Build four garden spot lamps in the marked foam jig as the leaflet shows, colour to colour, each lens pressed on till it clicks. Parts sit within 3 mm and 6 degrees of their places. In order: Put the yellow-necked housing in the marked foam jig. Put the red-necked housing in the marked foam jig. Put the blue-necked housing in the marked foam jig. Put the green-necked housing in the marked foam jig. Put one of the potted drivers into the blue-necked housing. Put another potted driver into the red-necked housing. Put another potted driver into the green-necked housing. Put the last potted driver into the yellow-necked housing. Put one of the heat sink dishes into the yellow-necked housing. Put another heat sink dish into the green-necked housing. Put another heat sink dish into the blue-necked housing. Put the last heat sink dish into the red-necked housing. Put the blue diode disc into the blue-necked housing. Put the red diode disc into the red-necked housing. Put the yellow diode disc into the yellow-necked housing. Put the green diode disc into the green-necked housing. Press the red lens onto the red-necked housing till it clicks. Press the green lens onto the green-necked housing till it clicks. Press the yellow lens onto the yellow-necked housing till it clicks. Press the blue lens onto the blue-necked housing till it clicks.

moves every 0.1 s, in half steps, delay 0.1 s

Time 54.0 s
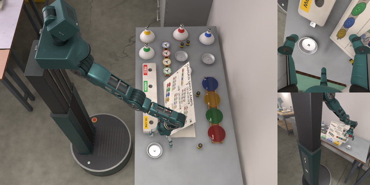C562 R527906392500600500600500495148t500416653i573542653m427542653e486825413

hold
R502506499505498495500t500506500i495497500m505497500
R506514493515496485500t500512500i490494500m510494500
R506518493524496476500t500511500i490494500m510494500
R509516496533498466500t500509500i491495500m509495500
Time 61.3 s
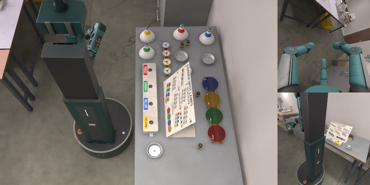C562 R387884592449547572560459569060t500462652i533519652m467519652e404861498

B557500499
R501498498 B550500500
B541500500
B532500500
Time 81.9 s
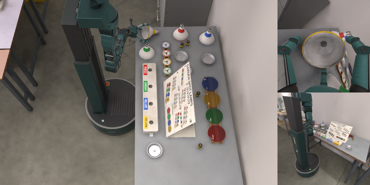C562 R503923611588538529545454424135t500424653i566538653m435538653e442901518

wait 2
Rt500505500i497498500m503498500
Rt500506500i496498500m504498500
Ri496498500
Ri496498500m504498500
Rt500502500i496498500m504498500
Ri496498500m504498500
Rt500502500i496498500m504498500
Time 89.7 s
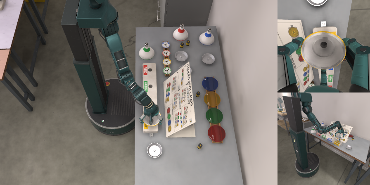C562 R508906420502600496416504554117t500430652i556532652m443533652e468884483

Rt500497500m495503500
Rt500501500i502501500
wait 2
R500494500
R499474502
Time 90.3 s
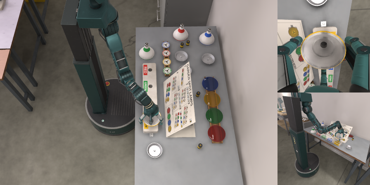C562 R508906420502600496416504554129t500427652i563536652m437536652e468884483

R500456508497494497500
R506454524488482490500
R512462547482470483500
R519470574477460477500
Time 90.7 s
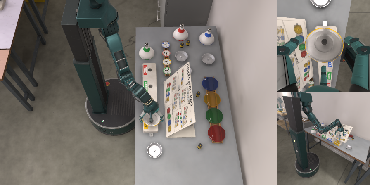C562 R509899423506599492413509548129t500427652i563536652m437536652e468884483

R526476592473454472500
R534484609473452470500
R538490618477452471500
R539496621478452473500
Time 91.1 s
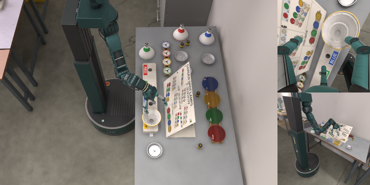C562 R515893442530593478407534514129t500427652i563536652m437536652e462894497

R539500623478454473500
R539502623481456472500
R539504623483456472500
R539504621483458472500
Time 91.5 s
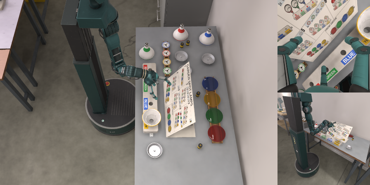C562 R524892468556580478417551476129t500427652i563536652m437536652e454901518

R537504620485458473500
R537504620485458473500
R537504620483458472500
R535506622483458472500
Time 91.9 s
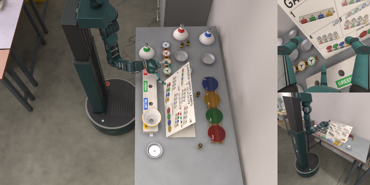C562 R533892495575565489441560445129t500427652i563536652m437536652e444902534

R533508621485458473500
R535510622485456471500
R535510620483458470500
R533510621483458470500
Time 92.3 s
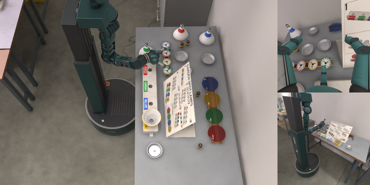C562 R541893523588547508475560424129t500427652i563536652m437536652e435901539

R533512621483458470500
R535514622483460470500
R535514622483460470500
R535516622484460469500
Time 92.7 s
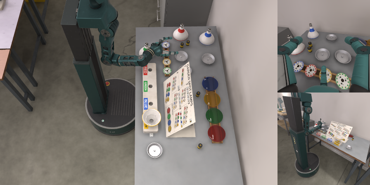C562 R548895550591529530512550414129t500427652i563536652m437536652e435902534

R537518622482460468500
R539522621480460467500
R542528618480460467500
R546536612478460467500
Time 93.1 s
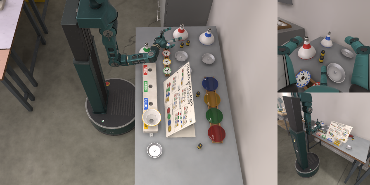C562 R555898577584513552547531417129t500427652i563536652m437536652e449902531

R547540600476464468500
R540536571480472476500
R528528543486480484500
R514514518491490493500
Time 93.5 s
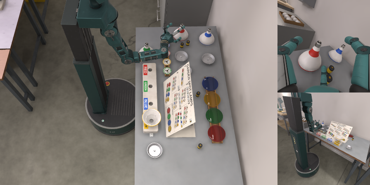C562 R564905598570505571571505429129t500427652i563536652m437536652e471899535

hold
hold
hold
Rt500510501i492495501m509495501
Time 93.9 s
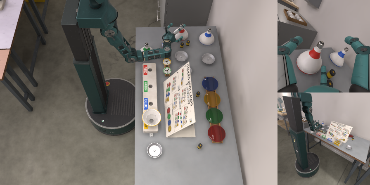C562 R566907601567505574574500433129t500427652i563536652m437536652e475897536

Rt500514503i489494502m511494502
Rt500513502i489494502m511494502
Rt500509501i489494501m511494501
Ri489494500m511494500
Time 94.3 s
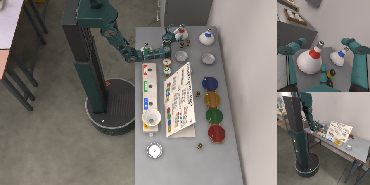C562 R566907601567505574574501432106t500439655i554531654m446531654e475897536

Rt500504499i490494500m511494500
Rt500503499i491495500m510494499
Rt500504499i493496501m510494499
Rt500504499i493496501m510494499
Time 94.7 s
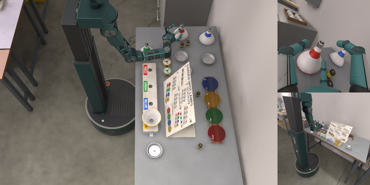C562 R566907601567505574574501432083t500446654i542524654m459524654e475897536

Ri493496500m508495499
Rt500502499i492496500m508496499
Ri492496500
R501502502i488493499
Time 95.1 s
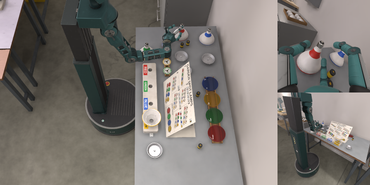C562 R566907601567505574574501432066t500450653i534519655m469518653e475897536

R515510513i488493498m502499500
R528520524i488493498
R535522530499500498500i491495498
R533520530i495497499
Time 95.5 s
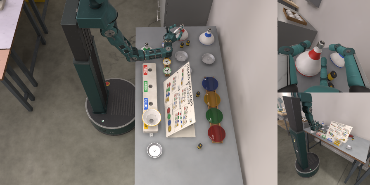C562 R569909603567505574574501433053t500450652i521512654m473516652e479896537

R522514527
R511508520
R503502511
hold
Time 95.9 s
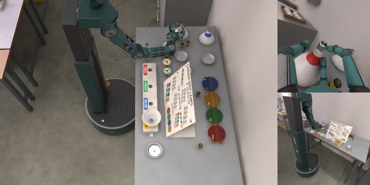C562 R574913609567505574574499432050t500450652i516509653m473516652e486892541

hold
hold
Rt500511500
Rt500514502
Rt500514502
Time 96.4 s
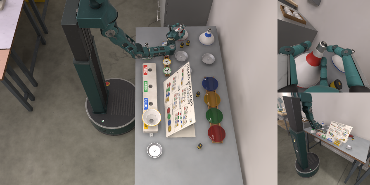C562 R574912610567505574574499432046t500456653i516509653m473516652e486892541

Rt500514501
Rt500517499
Rt500516498
Rt500519496
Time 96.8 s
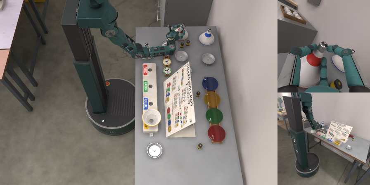C562 R574912610567505574574499432036t500471655i516509653m473516652e486892541

Rt500521494i498499499
Rt500524491i497498499m502499500
Rt500527488i496498498
Rt500528487i495497498m504498500
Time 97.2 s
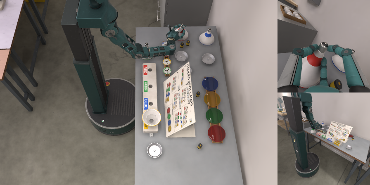C562 R574912610567505574574499432036t500473656i517510653m472516653e486892541

Rt500528486i493496497
R500496500
R500478500499500504500
R498458499497500512500
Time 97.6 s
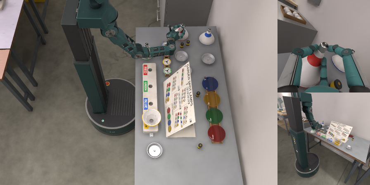C562 R574912610567506574574500432035t500474655i517510653m472516653e486892541

R494454500493500527500
R487460501488498544500
R482468499483500555500
R480478499480502559500
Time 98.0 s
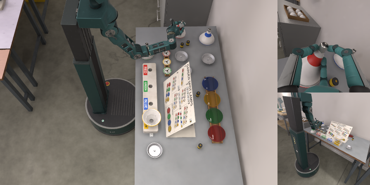C562 R572903610563528573573513432035t500474655i517510653m472516653e484893540

R475488499479502561500
R471494500479502561500
R466502501477504560500
R465506501475506560500
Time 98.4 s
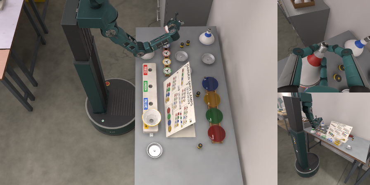C562 R566902609543564564561532427035t500474655i517510653m472516653e489890543

R463510498476506558500
R461514498476506558500
R459520497474508557500
R459526497471510558500
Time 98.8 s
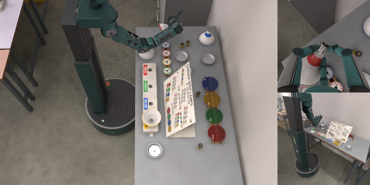C562 R556905608512587548541539418035t500474655i517510653m472516653e496884547

R457532498471510558500
R457538498472512555500
R459546497473512553500
R464550496474512549500
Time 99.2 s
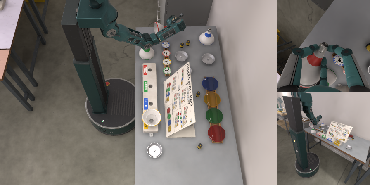C562 R546913607476593529518533407035t500474655i517510653m472516653e501879552

R476546497479510538500
R486538498485508523500
R494520498493504510500
hold
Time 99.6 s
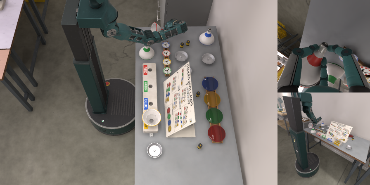C562 R540922607455587518504522403035t500474655i517510653m472516653e505874555

hold
hold
R502514499t500509497m501499499
R504528499t500505498i496498498
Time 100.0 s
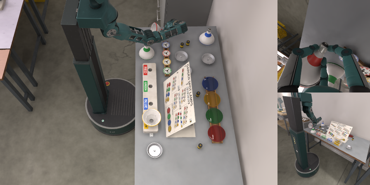C562 R541923606455587518504522403035t500474655i517510653m472516653e506873555

R502532499
R502530501t500508498i497499499
R500522500m500501500
R500514500
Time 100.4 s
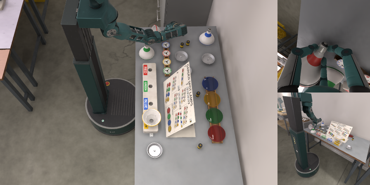C562 R541930606455587518504522403036t500472655i516509652m472516653e507872555

R500508500
hold
hold
Rt500494499
Rt500495499
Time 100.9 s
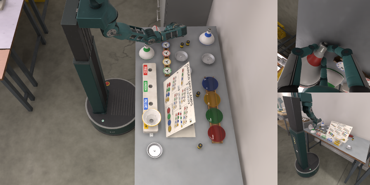C562 R541931606455587518504522403036t500471655i516509653m472516653e508871555

Rt500496498i497498499
Rt500495499
Rt500491500i498499499
Rt500489501
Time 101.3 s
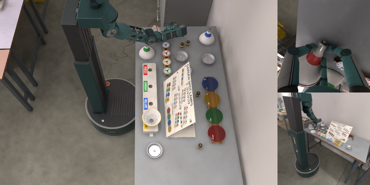C562 R541931606455587518504522403039t500464654i514508652m472516653e507871555

Rt500492500
Rt500497499
Rt500501499
Rt500502499
hold
Rt500501499
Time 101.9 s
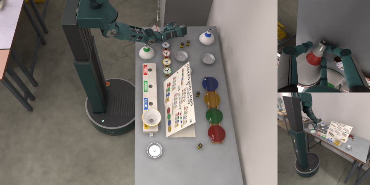C562 R541931606455587518504522403043t500457653i513507651m472516653e507871555

R501496498t500507499i515509501m497502499
R504480493t500501499i523513501m492504499
R510462488501500498500t500494500i526515501m488507500
R508448488499496487500t500486500i522513500m485509500
R503442488496492476500t500483500i518511500m484509500
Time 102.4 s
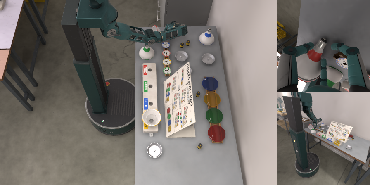C562 R542927605455588518504523403062t500458652i532518652m465520652e507872554

R491440493493490465500t500483500i517510500m484509500
R485438496493488457500t500483500i516509500m484509500
R474436497493486450500t500483500i516509500m484509500
R463434498492488446500t500486500i512507500m488507500
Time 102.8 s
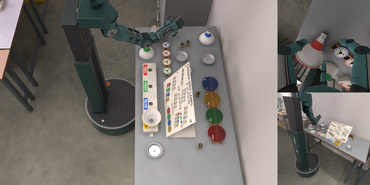C562 R542914603478597513516516403108t500437653i554531653m446531653e499880554

R452442501493488444500t500492500
R445452503495488443500
R438470508495488445500t500501500
R433486510493488444500t500501500
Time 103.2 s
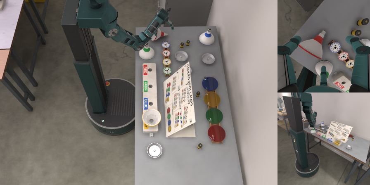C562 R533902603520598507529501404135t500423653i565538653m435538653e485889556

R430504512493488444500
R430520512493488444500
R438534508493486444500
R448544502490486445500
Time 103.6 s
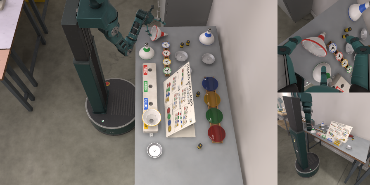C562 R519902606558581506534482408135t500424653i566538653m434538653e462899550

R461556499490486445500
R473564499490486447500
R482558497491486456500
R488544497494488469500
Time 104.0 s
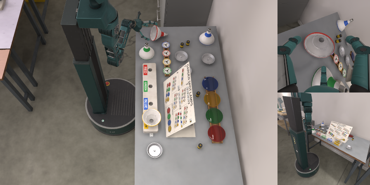C562 R510912606585551509532461414135t500424653i566538653m434538653e445902529

R496526499497494482500
hold
R500500500
hold
